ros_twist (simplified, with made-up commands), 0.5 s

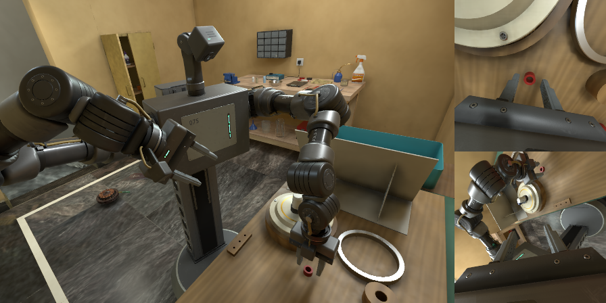R 412 -179 374, 0 71 -71, 0 -71 -71, 56. L 574 25 49, 0 0 -100, 96 29 0, 44. Base. Camera 787 -345 634, -75 46 -48, 56 83 -7

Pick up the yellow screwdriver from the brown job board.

right_twist: {linear: {x: 0.000, y: 0.000, z: 0.000}, angular: {x: 0.00, y: 0.00, z: 0.00}}
right_gripper: {position: 0.056}
left_twist: {linear: {x: -0.023, y: 0.069, z: 0.271}, angular: {x: 0.00, y: 0.00, z: -0.58}}
left_gripper: {position: 0.056}
cmd_vel: {linear: {x: 0.000, y: 0.000}, angular: {z: 0.000}}
